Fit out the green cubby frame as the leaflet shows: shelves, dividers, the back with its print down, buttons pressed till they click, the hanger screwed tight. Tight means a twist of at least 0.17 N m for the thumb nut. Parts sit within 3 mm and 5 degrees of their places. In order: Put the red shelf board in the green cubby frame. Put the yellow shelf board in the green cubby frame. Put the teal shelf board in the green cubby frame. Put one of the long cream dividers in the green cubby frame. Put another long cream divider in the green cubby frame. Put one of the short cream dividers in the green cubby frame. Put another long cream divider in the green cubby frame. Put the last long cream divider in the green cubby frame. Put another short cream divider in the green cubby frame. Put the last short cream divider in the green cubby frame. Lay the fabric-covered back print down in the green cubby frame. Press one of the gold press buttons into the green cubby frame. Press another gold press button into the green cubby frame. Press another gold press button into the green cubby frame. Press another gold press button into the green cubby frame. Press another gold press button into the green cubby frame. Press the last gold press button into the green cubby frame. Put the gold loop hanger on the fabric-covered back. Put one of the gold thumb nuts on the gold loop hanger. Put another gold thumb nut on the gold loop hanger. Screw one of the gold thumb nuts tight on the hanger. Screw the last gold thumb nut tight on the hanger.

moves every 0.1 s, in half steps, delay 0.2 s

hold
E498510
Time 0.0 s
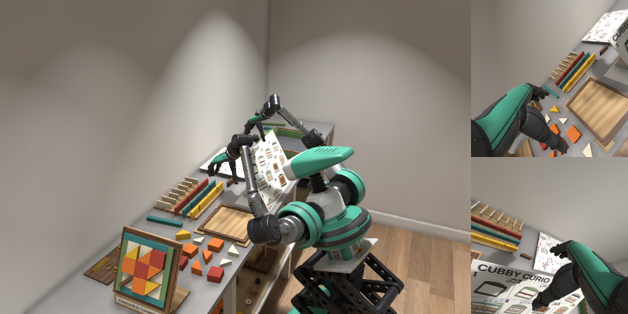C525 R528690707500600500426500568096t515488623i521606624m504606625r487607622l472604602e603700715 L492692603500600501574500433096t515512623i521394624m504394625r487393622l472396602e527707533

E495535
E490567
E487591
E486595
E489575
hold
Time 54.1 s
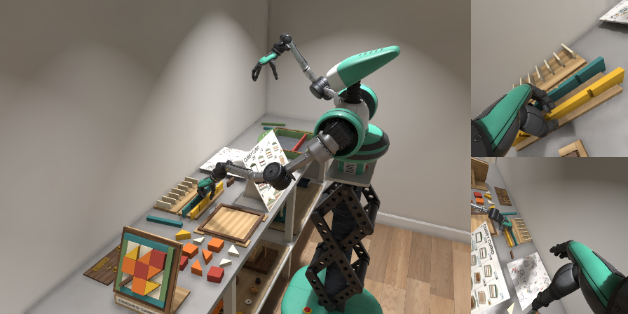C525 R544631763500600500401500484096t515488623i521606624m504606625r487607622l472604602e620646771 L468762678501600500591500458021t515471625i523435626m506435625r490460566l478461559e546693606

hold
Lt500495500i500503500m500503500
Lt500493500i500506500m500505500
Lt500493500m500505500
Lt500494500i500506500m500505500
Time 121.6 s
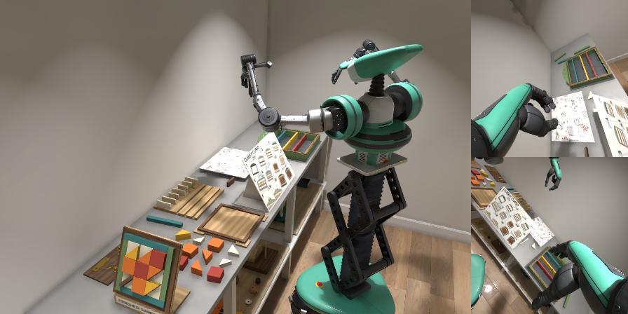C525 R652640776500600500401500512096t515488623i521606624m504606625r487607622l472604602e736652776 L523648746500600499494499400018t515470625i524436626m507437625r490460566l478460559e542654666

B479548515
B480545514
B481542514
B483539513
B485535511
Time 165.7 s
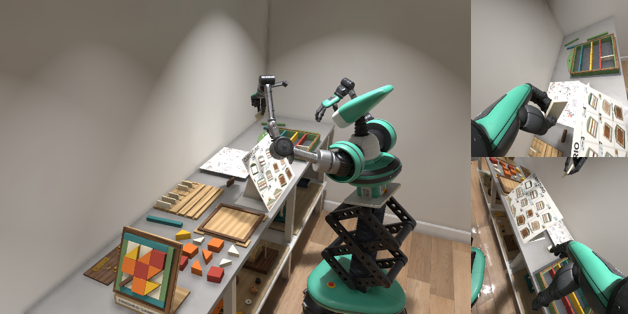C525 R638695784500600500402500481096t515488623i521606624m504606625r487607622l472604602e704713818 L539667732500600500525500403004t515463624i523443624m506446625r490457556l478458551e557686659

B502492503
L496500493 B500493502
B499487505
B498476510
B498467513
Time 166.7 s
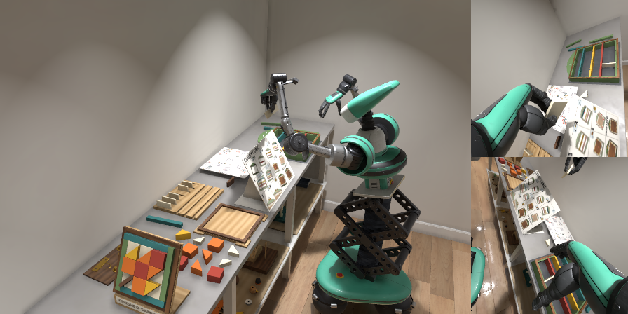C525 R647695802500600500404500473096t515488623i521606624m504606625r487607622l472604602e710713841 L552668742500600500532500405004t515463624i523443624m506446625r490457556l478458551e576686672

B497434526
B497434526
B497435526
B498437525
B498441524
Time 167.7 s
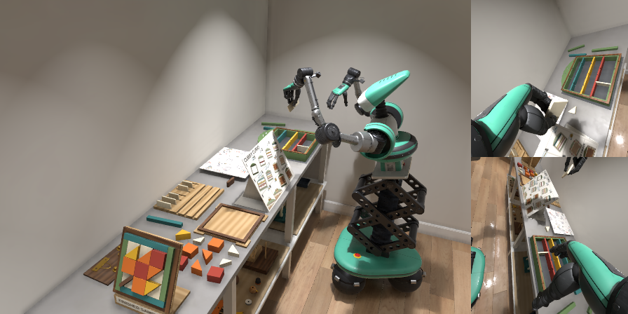C525 R667695843500600500409500458096t515488623i521606624m504606625r487607622l472604602e723713891 L584667768500600500548500412004t515463624i523443624m506446625r490457556l478458551e619686702

B499487505
hold
hold
hold
hold
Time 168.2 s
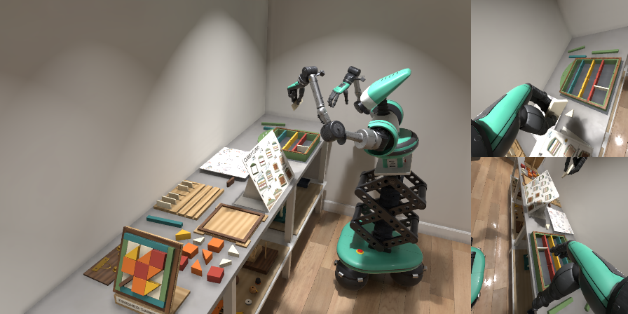C525 R670695850500600500411500455096t515488623i521606624m504606625r487607622l472604602e725713900 L589667773500600500550500414004t515463624i523443624m506446625r490457556l478458551e626686708

hold
hold
hold
hold
L504508509499504503500
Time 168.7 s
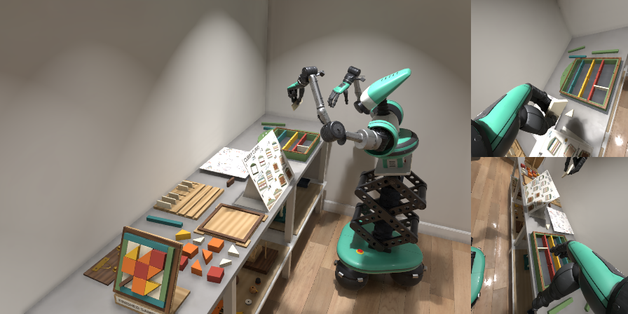C525 R670695850500600500411500455096t515488623i521606624m504606625r487607622l472604602e725713900 L589668773500600500550500413004t515463624i523443624m506446625r490457556l478458551e626686708

L513520523500508504500
L523538542500516509500
L529552559499524512500
L535562572496528515500
L539566577497530517500
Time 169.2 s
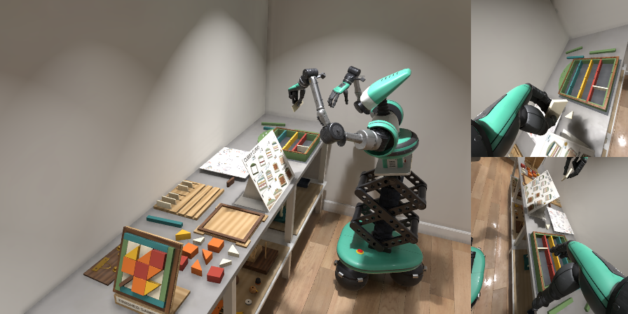C525 R670695850500600500411500455096t515488623i521606624m504606625r487607622l472604602e725713900 L591671777497600500545502411004t515463624i523443624m506446625r490457556l478458551e625688708

L540568578499530516500
L539570577499532516500e492532515
L539570577499532516500
L539568577499530516500
L539568577499530516500
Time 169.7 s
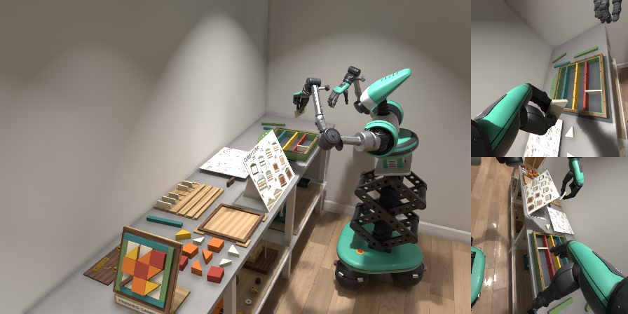C525 R670695850500600500411500455096t515488623i521606624m504606625r487607622l472604602e725713900 L599688796482598500520504402004t515463624i523443624m506446625r490457556l478458551e622697711

L539570577499530516500
L539570577499530516500
L539570577499530516500
L538568575500532518500e497524539
L538568575500532518500
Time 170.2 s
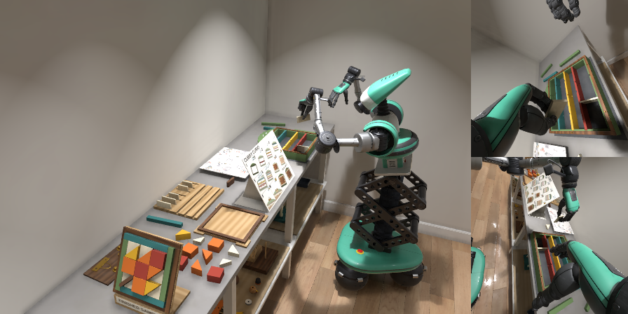C525 R670695850500600500411500455096t515488623i521606624m504606625r487607622l472604602e725713900 L608706816469595504493502400004t515463624i523443624m506446625r490457556l478458551e620705719

L538568575499530516500
L539568577499530516500
L538570575497530517500
L538570575498532519500
L536570569500532518500
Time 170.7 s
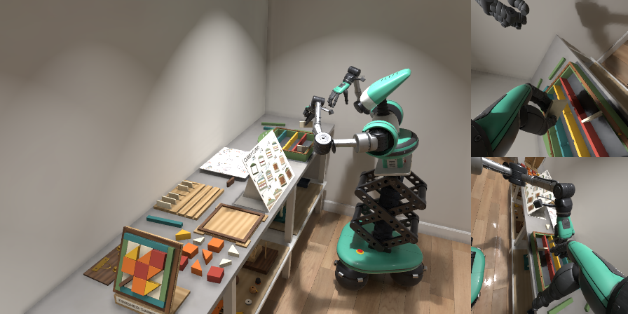C525 R670695850500600500411500455096t515488623i521606624m504606625r487607622l472604602e725713900 L617724836458590513466497406004t515463624i523443624m506446625r490457556l478458551e620712731

L532568562500532518500
L523566547499522512500
L515560531e509518518
L507544514
L502528504
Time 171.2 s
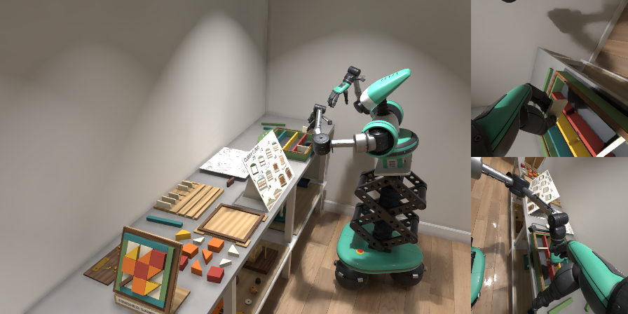C525 R670695850500600500411500455096t515488623i521606624m504606625r487607622l472604602e725713900 L625741853450583523444489418004t515463624i523443624m506446625r490457556l478458551e622719744

L499514498
hold
hold
hold
hold
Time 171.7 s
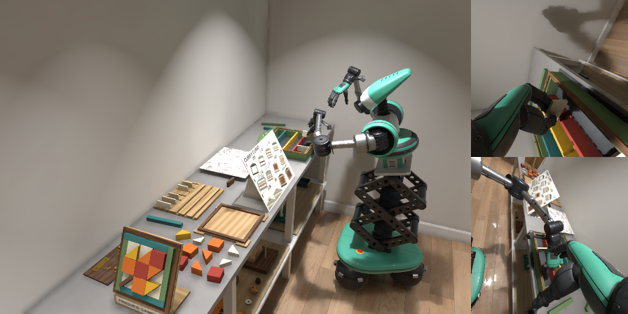C525 R670695850500600500411500455096t515488623i521606624m504606625r487607622l472604602e725713900 L626748855450583523444489418004t515463624i523443624m506446625r490457556l478458551e623721744

hold
L501506502503498501500
L501512502505498502500
L503516501507496501500
L503516501507496501500
L503514501505498502500
L500510500
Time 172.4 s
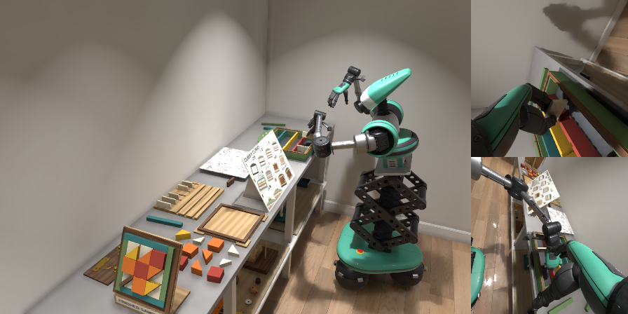C525 R670695850500600500411500455096t515488623i521606624m504606625r487607622l472604602e725713900 L626750855449582525445491417004t515463624i523443624m506446625r490457556l478458551e623723743

L500504500501504502500
L499502498501508502500
L500500496500508500500
L499502494500508500500
L501502497498502496500
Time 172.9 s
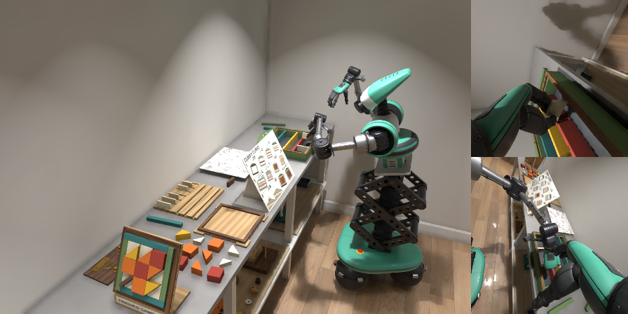C525 R670695850500600500411500455096t515488623i521606624m504606625r487607622l472604602e725713900 L626752855448581528444492417004t515463624i523443624m506446625r490457556l478458551e623724742

L503504501497496495500
L504502503
hold
hold
L498502501495500494500
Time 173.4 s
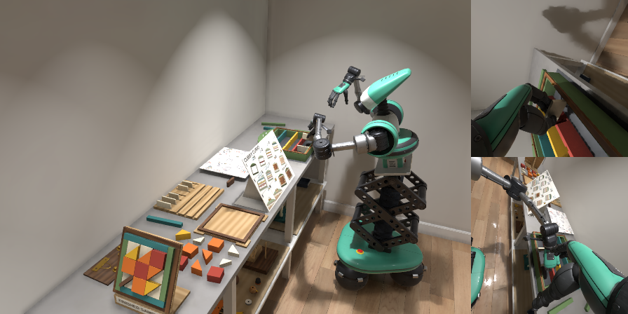C525 R670695850500600500411500455096t515488623i521606624m504606625r487607622l472604602e725713900 L627753855450582527443493418004t515463624i523443624m506447625r490457556l478458551e624725742

L496504502492500488500
L497502504495502489500t500494499i500503499m500504498
L499500503497504495500
L500500500498504496500
L500500500498502496500
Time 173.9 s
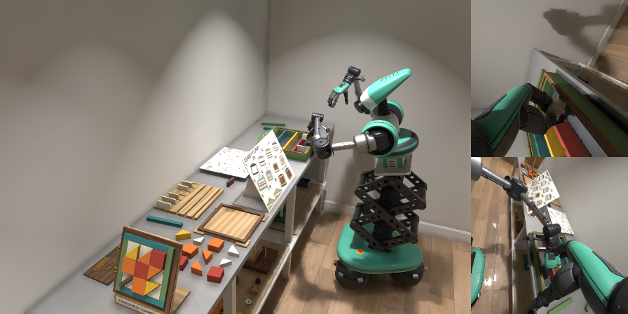C525 R670695850500600500411500455096t515488623i521606624m504606625r487607622l472604602e725713900 L626754855455586524442493419004t515463624i523443624m506447625r490457556l478458551e624724743

L500504500498500496500
L498506501498498496500
hold
hold
hold
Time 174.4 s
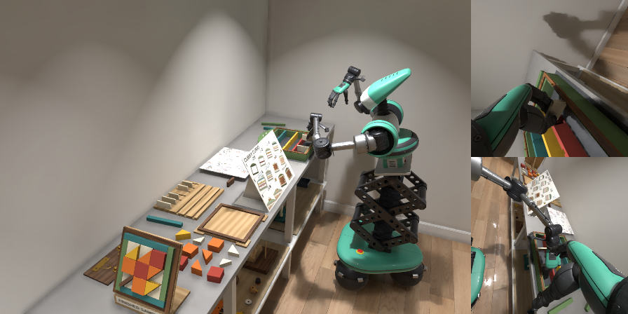C525 R670695850500600500411500455096t515488623i521606624m504606625r487607622l472604602e725713900 L626755855458588524441494419003t515463624i523443624m506447625r490457556l478458551e624725744

L500504500
L500510500500498500500
L500518500
L500524500
L499528498
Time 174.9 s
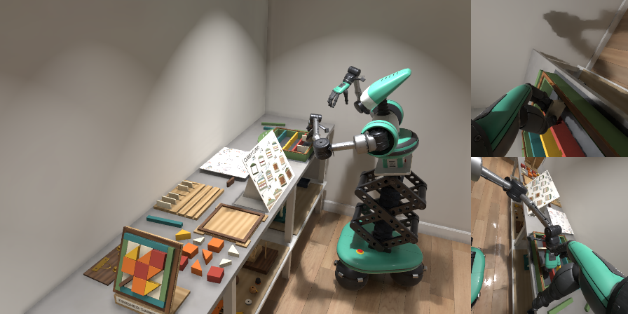C525 R670695850500600500411500455096t515488623i521606624m504606625r487607622l472604602e725713900 L626756855458588523442494419003t515463624i523443624m506447625r490457556l478458551e624725744

L499530498
L500524500
L500516500
hold
hold
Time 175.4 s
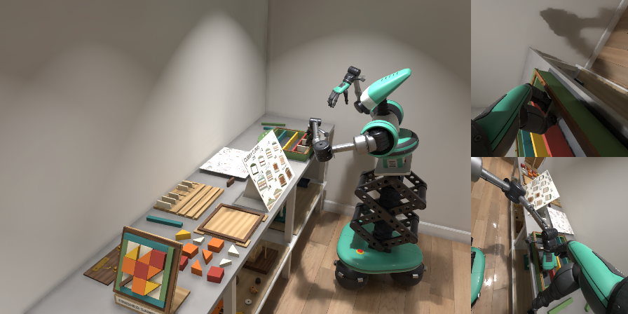C525 R670695850500600500411500455096t515488623i521606624m504606625r487607622l472604602e725713900 L626763855458588523442494419003t515463624i523443624m506446625r490457556l478458551e625728743

Lt499496498i499502499m500503498
Lt500498500i500501500m500501500
Lt500501500i500499500m500499500
Lt500501500i500498500m500499500
Lt500502500i500498500m500498500
Lt500502500i500497500m500497500
Lt500504500i500495500m500494500r500501501l500501501
Lt500504500i500494501m500493500r500501502l501503503
Lr500502506l501502506
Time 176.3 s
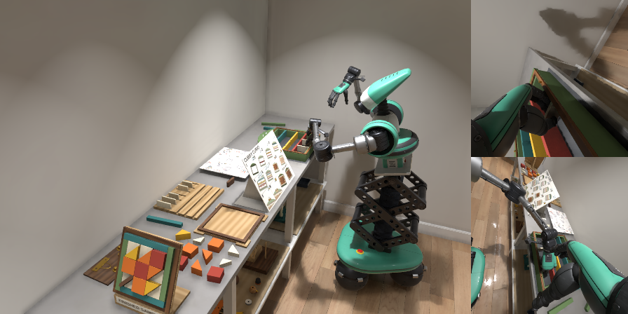C525 R670695850500600500411500455096t515488623i521606624m504606625r487607622l472604602e725713900 L626764855458588523442494419010t515466624i523440624m506443626r490457556l478458551e625729743

Li501497501r500501504l501501504
hold
Lr500500502l500500502
Li500499500
Lr500500502
L500498500r500500502l500500502
Lr500500502
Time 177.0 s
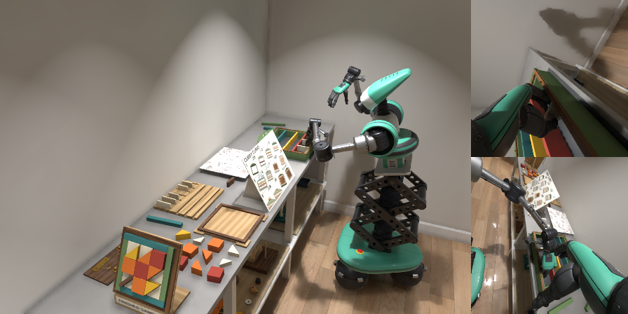C525 R670695850500600500411500455096t515488623i521606624m504606625r487607622l472604602e725713900 L626763855458588523442494419019t515470624i524434625m506437626r490459563l478460558e625729743

L500494500r500500502
L502484499i500501500l501500501
L501470497i500503500r500501501
L500452491i500503500
L495436480500498500500e488466488
L491428458499486494500i500501500
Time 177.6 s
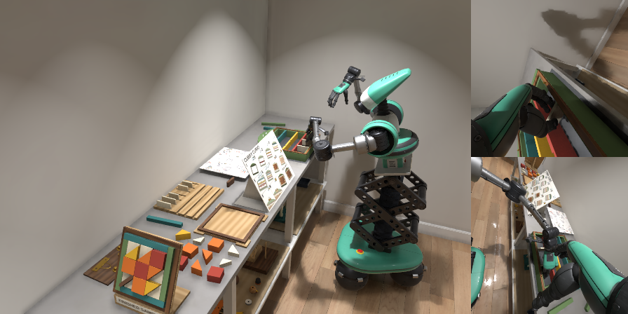C525 R670695850500600500411500455096t515488623i521606624m504606625r487607622l472604602e725713900 L626759855458588523442494419019t515470624i524435625m506437626r490460566l479461560e625728743

L486428438499474489500
L482432422499468485500
L480432416501468484500
L480434412501468484500
L480434412500468487500
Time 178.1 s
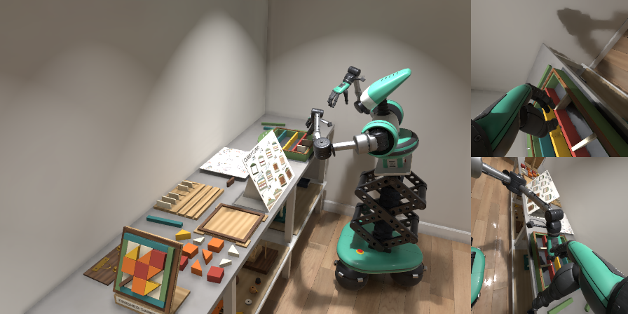C525 R670695850500600500411500455096t515488623i521606624m504606625r487607622l472604602e725713900 L623742841462591516457498410018t515470624i524437625m506437626r490460566l479461560e622721734

L480436412499468485500
L480436412499468485500e503468432
L477436411499468485500
L477434411499468485500
L479434410499468485500
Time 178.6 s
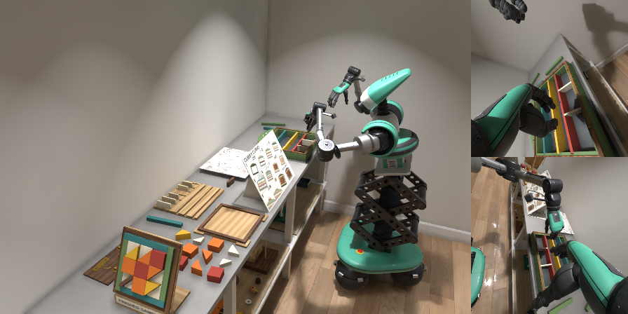C525 R670695850500600500411500455096t515488623i521606624m504606625r487607622l472604602e725713900 L618726819470595509483504402018t515470624i524437625m506437626r490460566l479461560e621715716

L480434412499468485500
L480434412499468485500
L477434411499468485500
L477434411499468485500
L477434411499468485500
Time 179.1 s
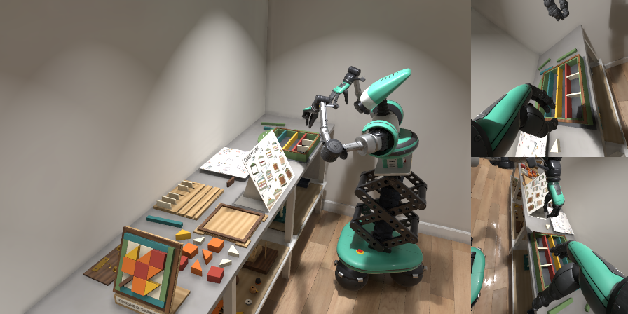C525 R670695850500600500411500455096t515488623i521606624m504606625r487607622l472604602e725713900 L614709796481598503511505401018t515470624i524437625m506437626r490460566l479461560e625708701

L479436410501468484500e524470457
L479436410501468484500
L479438415500470487500
L481442423498472487500
L485456441499478489500
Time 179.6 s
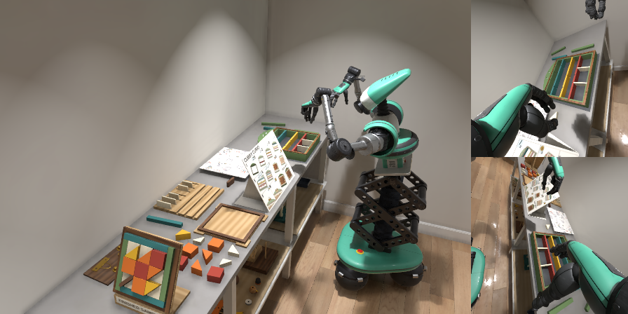C525 R670695850500600500411500455096t515488623i521606624m504606625r487607622l472604602e725713900 L609693773494600501539503408018t515470624i524437625m506437626r490460566l479461560e631702689

L491472462499486494500
L496486482
hold
hold
L500500500
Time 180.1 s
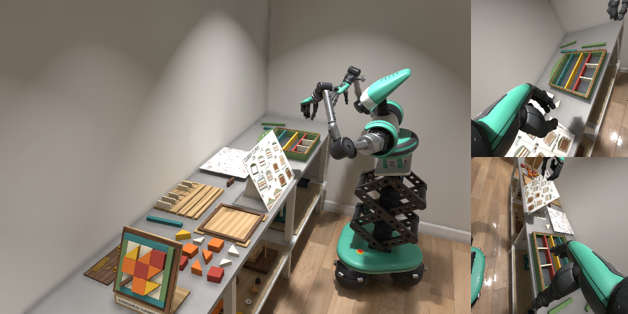C525 R670695849500600500411500455096t515488623i521606624m504606625r487607622l472604602e725713900 L606685762500600500551500414018t515470624i524437625m506437626r490460566l479461560e633699686

L500500500500498500500
hold
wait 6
B500502499
B501509496
B502520491
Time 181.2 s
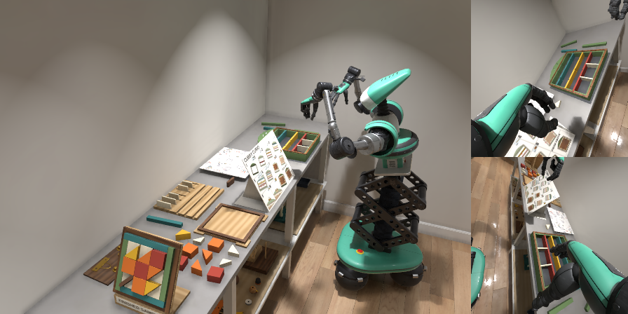C525 R670695850500600500411500455096t515488623i521606624m504606625r487607622l472604602e725713900 L606685762500600500551500414018t515470624i524437625m506437626r490460566l479461560e633699686

B502531487
B503541483
B504549479
B506556475
B506562473
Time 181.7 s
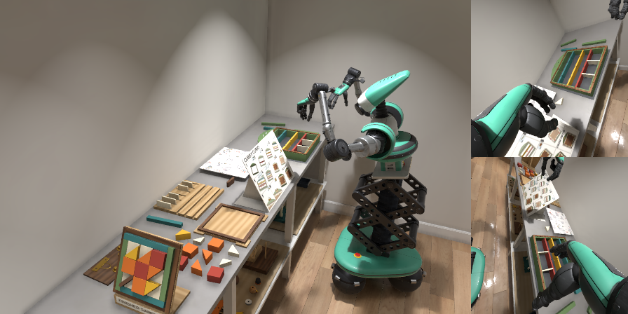C525 R667695840500600500409500459096t515488623i521606624m504606625r487607622l472604602e723713890 L599685756499600500548500412018t515470624i524437625m506437626r490460566l479461560e625699680

B506566471
B506568471
B507568471
B507566471
B506562473
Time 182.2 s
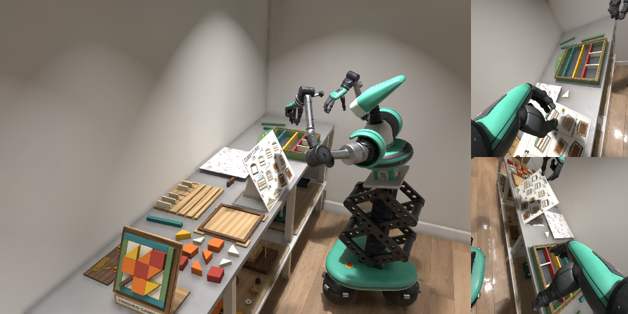C525 R657695818500600500405500468096t515488623i521606624m504606625r487607622l472604602e718713864 L581685741500600500539500408018t515470624i524437625m506437626r490460566l479461560e600699664

B505557476
L504498502 B504550479
B504541482
B503531486
B502521491
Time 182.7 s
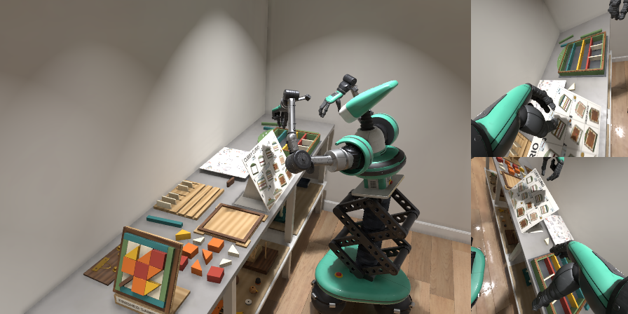C525 R645695800500600500403500476096t515488623i521606624m504606625r487607622l472604602e711713839 L564685729500600500531500405018t515470624i524437625m506437626r490460566l479461560e575699651

B500510495
B499506497
B498510495
B497520492
B495528488
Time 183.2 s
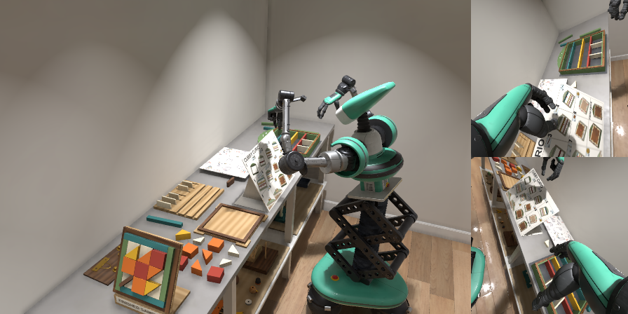C525 R643695796500600500402500479096t515488623i521606624m504606625r487607622l472604602e708713831 L560685728499600500528500404018t515470624i524437625m506437626r490460566l479461560e567699647

B494536484
B493543480
B492549477
B491553475
B491557474
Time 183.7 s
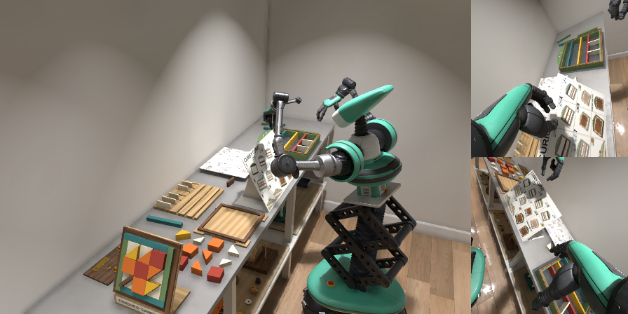C525 R639695783500600500401500484096t515488623i521606624m504606625r487607622l472604602e706713817 L552685719499600500523500403018t515470624i524437625m506437626r490460566l479461560e556698640

B491560473
B490561472
B490560472
B491558474
B492555475
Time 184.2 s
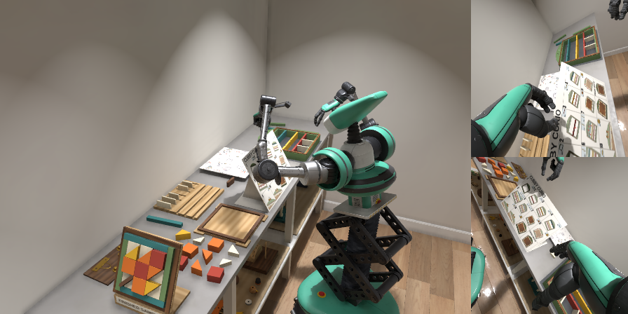C525 R631695761500600500400500494096t515488623i521606624m504606625r487607622l472604602e701713789 L538685706500600500514500401018t515470624i524437625m506437626r490460566l479461560e536698627

B492550477
L500500503 B492544480
B494537483
B495530486
B496521490
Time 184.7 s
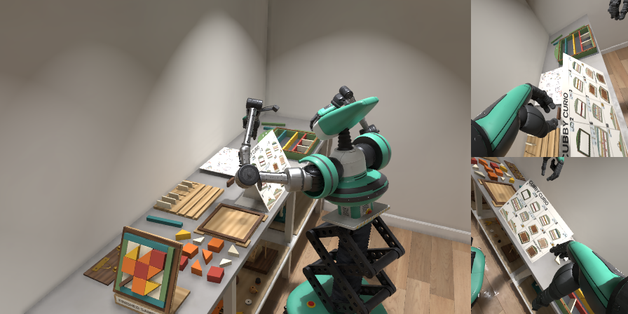C525 R622695743500600500400500502096t515488623i521606624m504606625r487607622l472604602e695713765 L525685696500600500506500400018t515470624i524437625m506437626r490460566l479461560e516699617

B498512495
hold
hold
hold
hold
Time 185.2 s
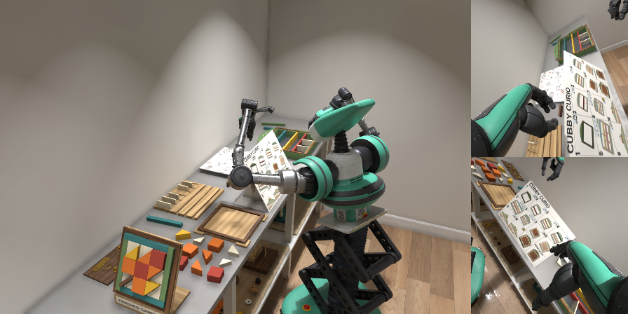C525 R619695738500600500400500504096t515488623i521606624m504606625r487607622l472604602e691713756 L521685693500600500503500400018t515470624i524437625m506437626r490460566l479461560e508698614

hold
hold
hold
hold
L489506502500502503500
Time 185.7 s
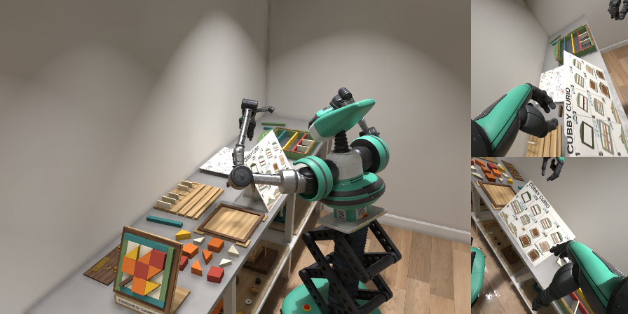C525 R619695738500600500400500504096t515488623i521606624m504606625r487607622l472604602e692713756 L522685693500600500503500400018t515470624i524437625m506437626r490460566l479461560e508698614

L473518503501504506500
L452534505501508508500
L434546510502510511500
L420556512502512514500
L415560513504512515500
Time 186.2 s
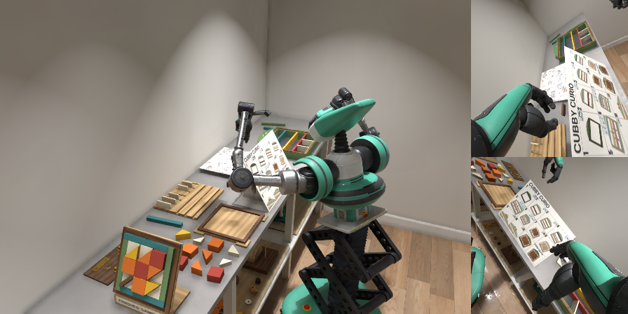C525 R620695738500600500400500504096t515488623i521606624m504606625r487607622l472604602e692713756 L515690694495600501499501400018t515470624i524437625m506437626r490460566l479461560e508700612

L412560514506512516500
L412560514506514516500
L412560514503514517500
L412562514503514517500
L412562514504512518500
